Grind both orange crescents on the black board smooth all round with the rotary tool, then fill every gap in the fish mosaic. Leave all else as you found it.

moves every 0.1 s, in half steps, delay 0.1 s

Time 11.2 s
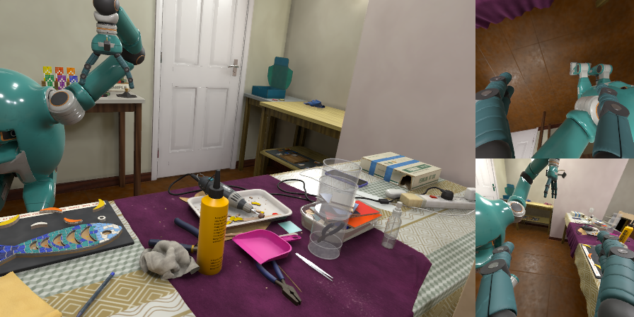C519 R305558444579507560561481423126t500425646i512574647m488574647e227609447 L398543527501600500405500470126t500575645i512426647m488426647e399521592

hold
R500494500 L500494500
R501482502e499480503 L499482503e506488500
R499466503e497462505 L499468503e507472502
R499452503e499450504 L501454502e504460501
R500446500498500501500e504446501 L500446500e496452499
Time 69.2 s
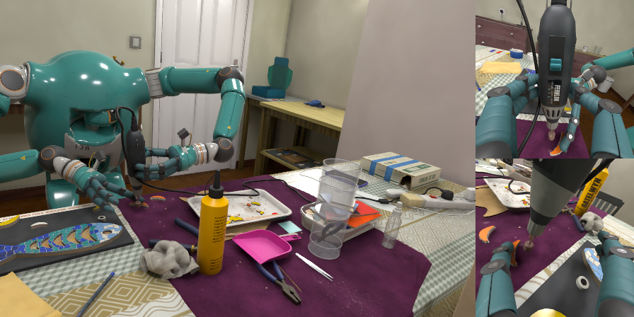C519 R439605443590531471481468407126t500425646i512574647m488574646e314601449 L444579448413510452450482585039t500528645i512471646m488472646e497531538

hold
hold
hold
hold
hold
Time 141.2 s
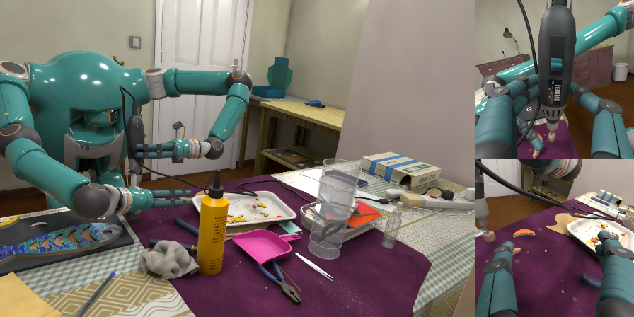C519 R461605452546531583587468463126t500425646i512574647m488574646e375573446 L437578474413496451451524584039t500528645i512472646m488472646e506535560

L503506491
L505508484
Rt500492496 L506510481
L507510483
L504506488
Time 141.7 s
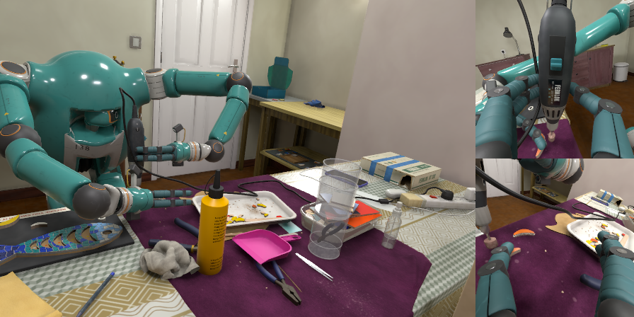C519 R462605452546531583587468463126t500425645i512574647m488574646e375573446 L438580471413496451451524584039t500528645i512472646m488472646e505537557

L503500491
L504498492
L502498493
Rt500492497 L503500495
R497524499
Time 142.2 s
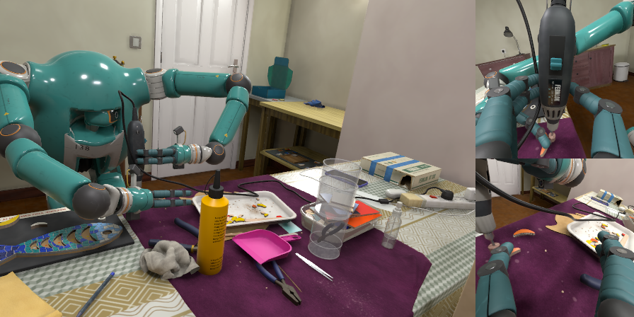C519 R461605452546531583587468463126t500425645i512574647m488574646e375573446 L438581469413496451451524584039t500528645i512472646m488472646e505537555

hold
hold
Rt500494497
hold
hold
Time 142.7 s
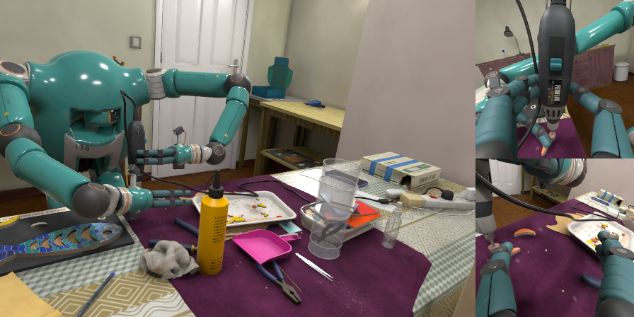C519 R461604452546532583587468463126t500424645i512574647m488574646e375573446 L438581469413496451451523584039t500528645i512472646m488472646e505537555

L501498497
L499498496
Rt500494498
hold
L501500496
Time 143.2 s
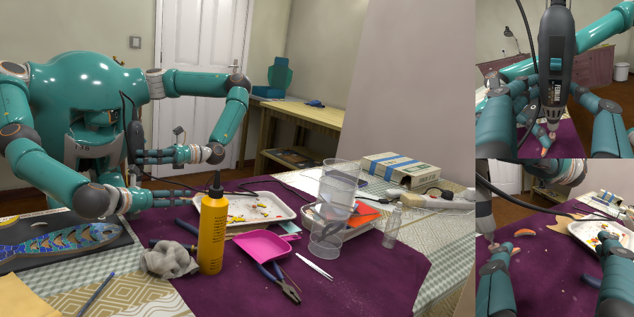C519 R461605452546532583588468464126t500424645i512574647m488574646e375573446 L438581469413496451451523584039t500528645i512472646m488472646e505537555

hold
Rt500495497
hold
L499498496
hold
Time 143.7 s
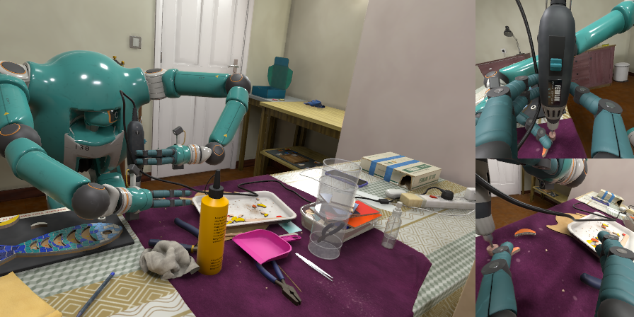C519 R461604452546532583588468464126t500424645i512574647m488574646e375573446 L438581468413496451451523584039t500528645i512472646m488472646e505538555

hold
L501500497
Rt500496498
L499500496
hold
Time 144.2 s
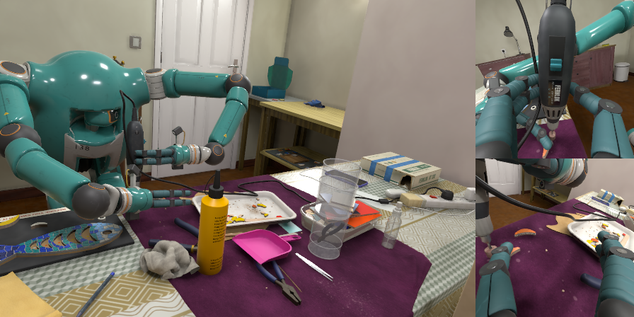C519 R461605452546532583588468464126t500424645i512574647m488574646e375573446 L438581468413496451451523584039t500528645i512472646m488472646e505538554

hold
L501500497
Rt500496499 L501498496
hold
Rt500497499
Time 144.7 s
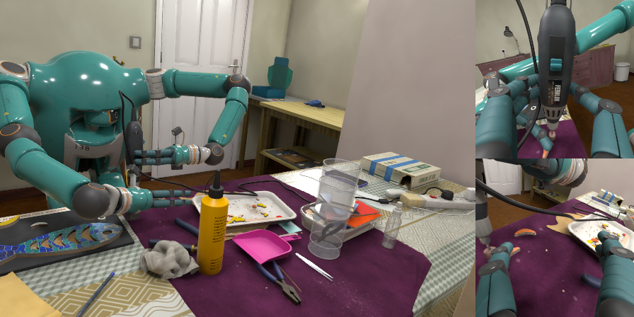C519 R461605452546532583588468464126t500424645i512574647m488574646e375573446 L437581468413496451451523584039t500528645i512472646m488472646e505538554

L501500497
L501500496
hold
hold
L501500497
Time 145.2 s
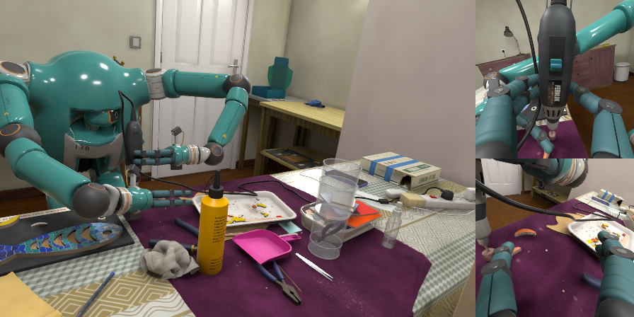C519 R461605452546532583588468464126t500425646i512574647m488574646e375573446 L437581467413496451451524584039t500528645i512472646m488472646e505538553

hold
Rt500495498 L499498496
hold
hold
Rt500495497 L501500497
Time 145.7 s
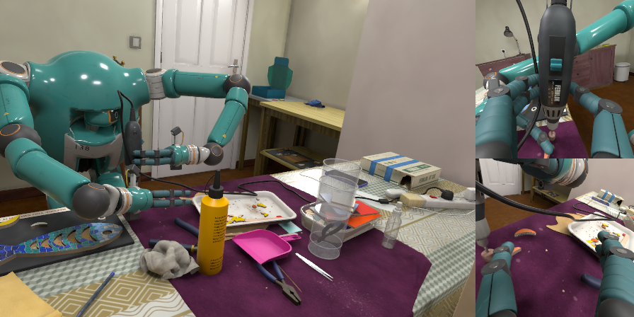C519 R461605452546532583588468464126t500425646i512574647m488574646e374573446 L437581467413496451451524584039t500528645i512472646m488472646e505538553

L501500496
hold
hold
L501500497
Rt500495498 L501500496
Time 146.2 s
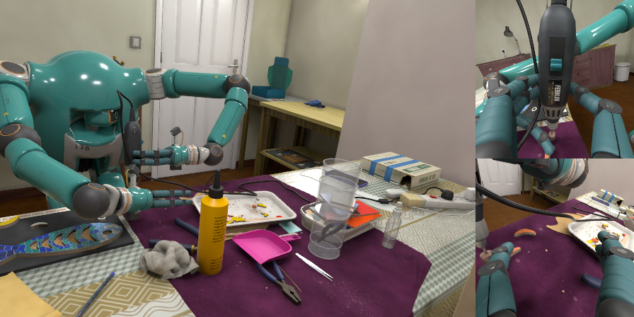C519 R461605452546532583588468464126t500425645i512574647m488574646e374573446 L437581466413496451451524584039t500528645i512472646m488472646e504538553

hold
hold
L501500497
L501500496
hold
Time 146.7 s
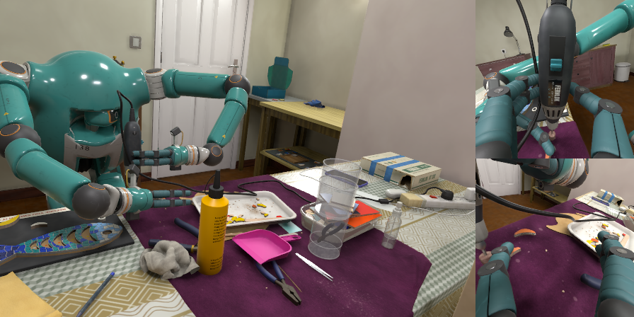C519 R461605452546532583588468464126t500425645i512574647m488574646e374573446 L437581466413496451451524584039t500528645i512472646m488472646e504538552

hold
Rt500495499 L501498497
L501498496
hold
hold
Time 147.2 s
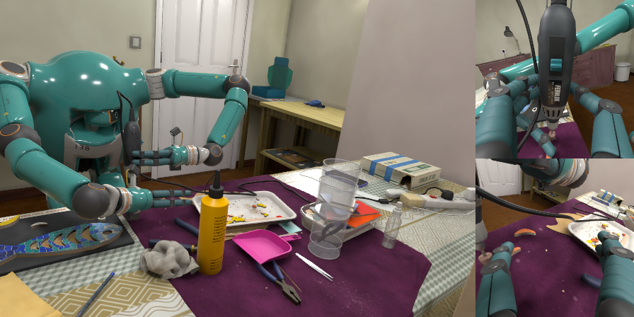C519 R461605452546532583588468463126t500425646i512574647m488574646e374573446 L437581465413496451451524584039t500528645i512472646m488472646e504538552

L501500497
Rt500494497
hold
hold
hold
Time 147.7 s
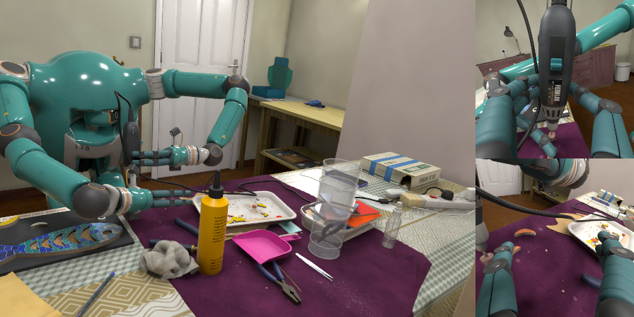C519 R461604452546532583588468464126t500425646i512574647m488574646e374573446 L436581465413496451451524584039t500528645i512472646m488472646e504538552

Rt500495497 L496500499
L490500501
L486500503
L486500503
L490500501
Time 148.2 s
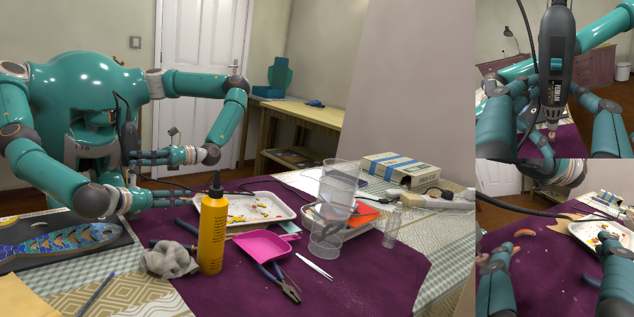C519 R461605452546532583588468463126t500425645i512574647m488574646e374573446 L435581465413496451451524584039t500528645i512472646m488472646e504539552

hold
hold
hold
hold
hold
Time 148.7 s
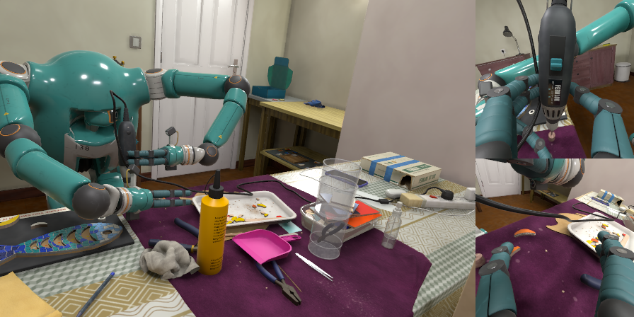C519 R461605452546532583588468463126t500425645i512574647m488574646e374573446 L433581466413496451451524584039t500528645i512472646m488472646e504539552

hold
hold
hold
Rt500496498
hold
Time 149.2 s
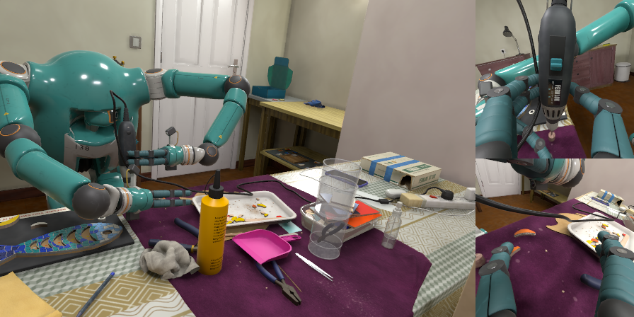C519 R461605452546532583588468463126t500425645i512574647m488574646e374573446 L433581466413496451451524584039t500528645i512472646m488472646e504539552

hold
hold
hold
Rt500496499
hold
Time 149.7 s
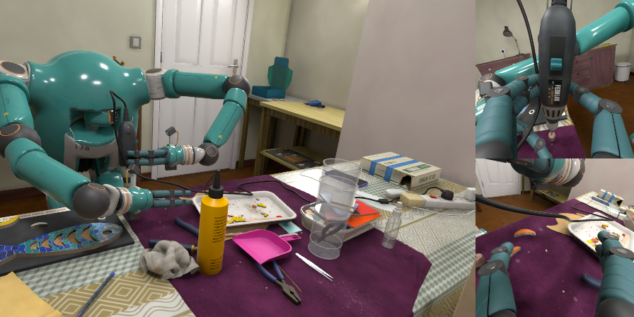C519 R461605452546532583588468463126t500425645i512574647m488574646e374573446 L433581466413496451451524584039t500528645i512472646m488472646e504539552

Rt500497499 L502496499
L501494497
L499492498
L499490498
R499524496494504494500 L502488499
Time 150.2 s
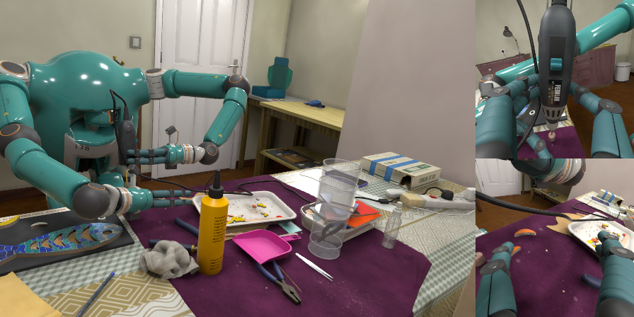C519 R461605452546532583588468464126t500425646i512574647m488574646e374573446 L433580466413496451451524584039t500528645i512472646m488472646e504538552

R498524494493508492500 L501490504500500500500
R495524491493512492500t500497499 L503494509501500497500
R492524490493518492500e432526474 L504496513503498495500
R489524487491526492500e415530472 L508498516503498495500
R484524484494532494500e405534475 L507500521503500497500
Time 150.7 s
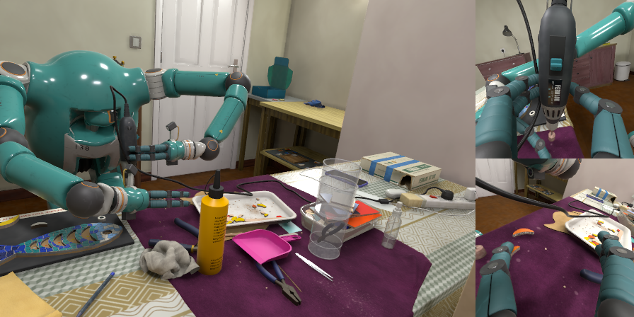C519 R461605451553532579584468456126t500424645i512574647m488574646e366575442 L434578468413499450451524584039t500528645i512472646m488472646e505536555

R482524483493536492500 L511500520500500500500
R479524482491540492500 L514500516499502503500
R475524483492544494500t500498500 L517500513498502507500
R473524484492546494500 L519502513497502509500
R472524486492546494500 L518502511497502509500
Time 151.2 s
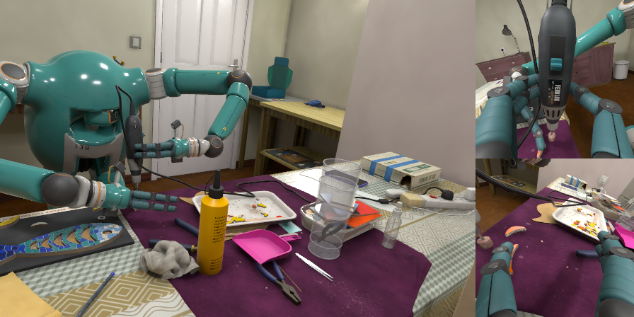C519 R457605447576533557565469431126t500424646i512574647m488574646e342580436 L437578473413498450451524584039t500528645i512472646m488472646e506535559

R471522489490544495500t500499499e421484490 L520500508497502509500
R473522494490540495500e439462487 L519500506497502509500
R475522496490538495500e462434481 L518500504499502509500
R482520504491528497500t500498498 L514500504500502506500
R487520504491520497500 L509500501499502504500
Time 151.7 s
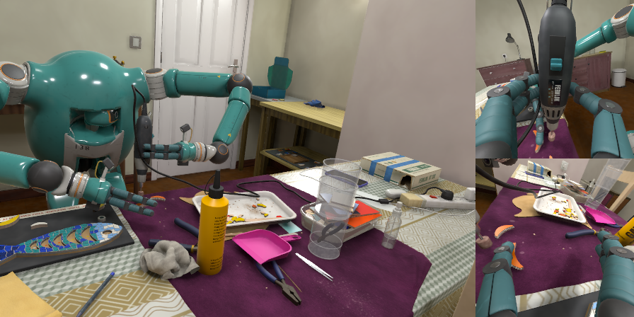C519 R451605444592533523534468411126t500425646i512574647m488574646e325570432 L441578475413489452451522584039t500528645i512472646m488472646e506538561

R485518501493516498500 L506500500499500504500
R483518493494516500500 L506500500
R482518491492518501500t500495498e530436496
R481518494492520503500t500495498e529446499
R484520497492518503500t500495498
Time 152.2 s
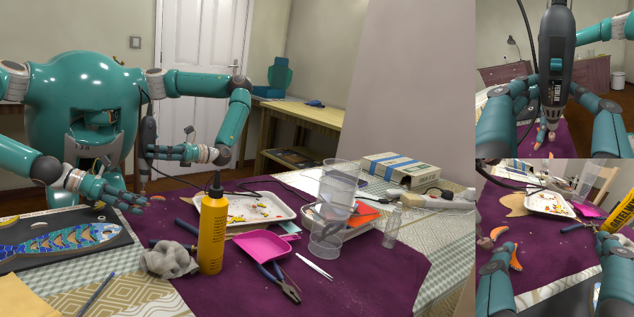C519 R448605444595531507517468407126t500427646i512574647m488574646e330548428 L443579476413487452451520585039t500528645i512472646m488472646e507539561

R489520497492512503500
Rt500494498
hold
R496520499
hold
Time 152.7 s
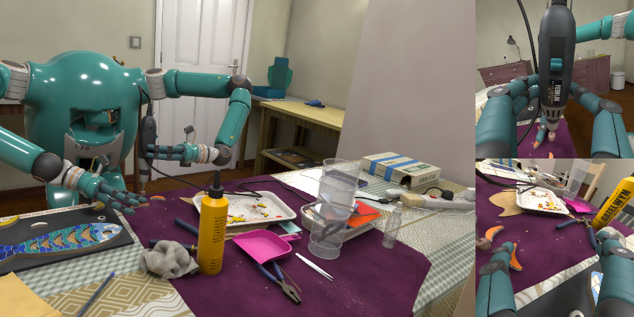C519 R446605443595531498509468406126t500426646i512574647m488574646e332543428 L443578476413487452451520585039t500528645i512472646m488472646e507539561

hold
hold
hold
Rt500495498
hold
